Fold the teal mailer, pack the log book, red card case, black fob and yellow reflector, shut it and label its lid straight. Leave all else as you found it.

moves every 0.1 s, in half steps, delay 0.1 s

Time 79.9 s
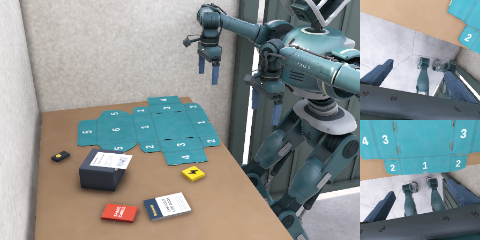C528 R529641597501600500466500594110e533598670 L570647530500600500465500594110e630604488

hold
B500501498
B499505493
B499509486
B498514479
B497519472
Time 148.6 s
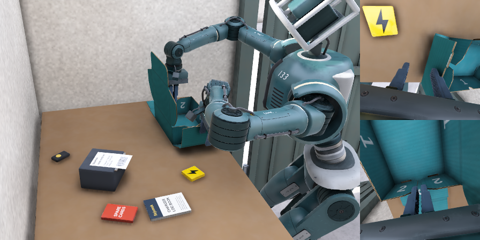C528 R496675617499600500405499468007e559608657 L523671537488594533469465589050e527611445

L473504576531500510500
L475506578526500509509e478524536
L476508573e472510552
L478508567500500500500e470498568
L477510559487498500500
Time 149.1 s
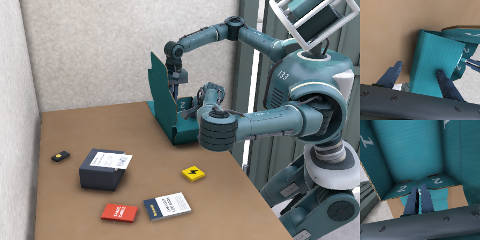C528 R496675617499600500405499468007e559608657 L515671558482583552472445579074e520616458

L478514549477496502492
L481520536473494504500
L484528523472494505488
L487536510472494505500
L489540501471494504490
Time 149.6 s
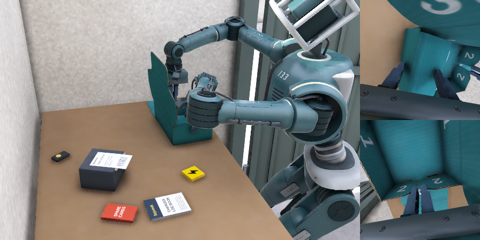C528 R496675617499600500405499468007e559608657 L511676568477592533470462587061e515612479

L491540495471496504500
L491536495475496505490
L493532489475496505490e501494545
L493528489475498505492
L493526489478498508500
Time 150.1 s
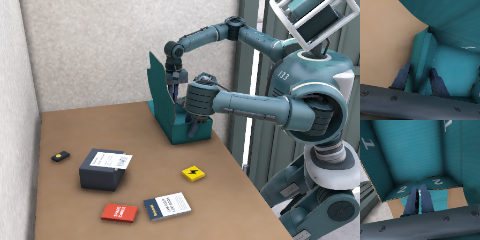C528 R496675617499600500405499468007e559608657 L509684566473596510468482593041e515611490

L494526492482498509500
L497516495
L498506496496500502486
L501502493496500499500
L503500487491500498481
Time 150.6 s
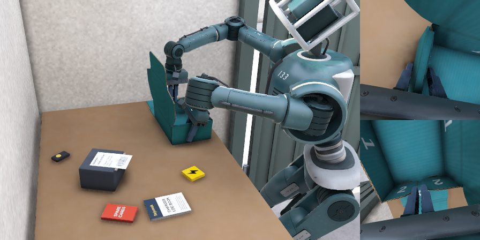C528 R496675617499600500405499468007e559608657 L508688564469595496468493594027e515611497

L506500484490500497500
L506500484490500497491
L502500491494500498494
L501500496497500497495
R502512501 L500500500500500500495
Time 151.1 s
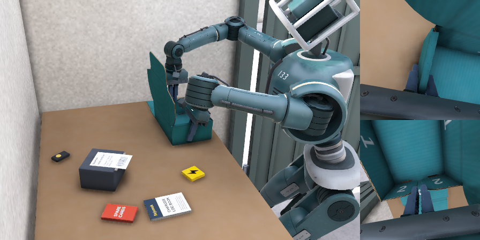C528 R496675618499600500405499468007e559608657 L509688561470595490467500595009e516611498

hold
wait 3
L500500500502500501508
L500500500500500503500
L500506500499500507500
L500514500497500510500
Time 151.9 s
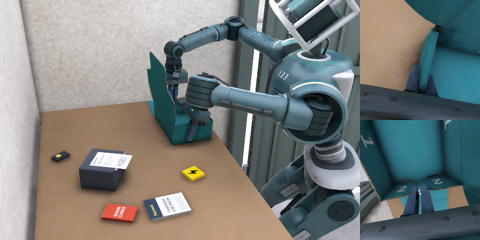C528 R496675618499600500405499468007e559608657 L509688561469594489467500594009e516611498

L500520500497500510500
L502522501498500509500
L502522501498500509508
L503524503497500510500
L504526501
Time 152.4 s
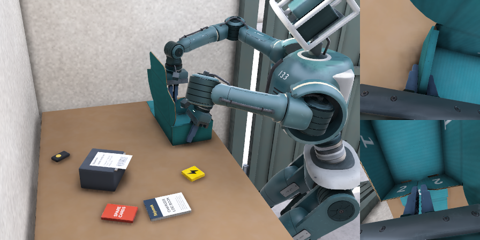C528 R496675617499600500405499468007e559608657 L508689561463592487467500594010e516611501

L504526501
L504526501496502507500
hold
hold
hold
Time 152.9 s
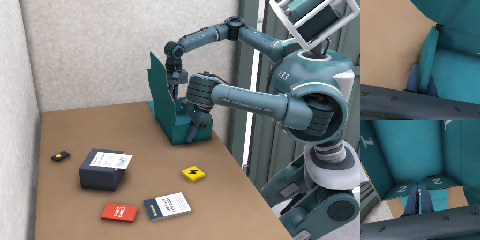C528 R496675617499600500405499468007e559608657 L508689561463592487467499594009e516611500

R500508503500500497507 L504510501
R500506503500500497520 L504494501e505484512
R502500501e501492498 L503492503
R502500501500500500525 L502496501
R502496501 L501498498
R502492501501500498523 L504498493
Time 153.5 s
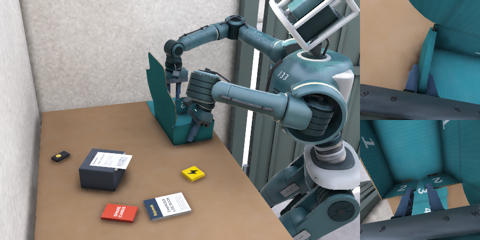C528 R496673618499600500405499468039e559606657 L509688561461591486467500594010e517609502

R500488500 L503498487
R500484500500500500521 L504500483
R500484500 L505500481
R500484500500502500519 L507500479
R500484500500504500500 L508500478
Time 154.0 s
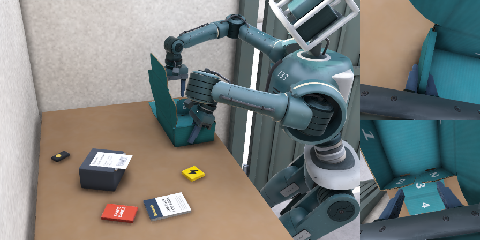C528 R496670618500600500405500468075e560605656 L511688557460591486468500595009e516608498

R499486502500508500500 L508500478
R498492509498522499500 L508500478
R496498515498538499493 L507500479
R493504521497554497500e500496500 L507502479
R492508525498564496489e498498499 L507500479
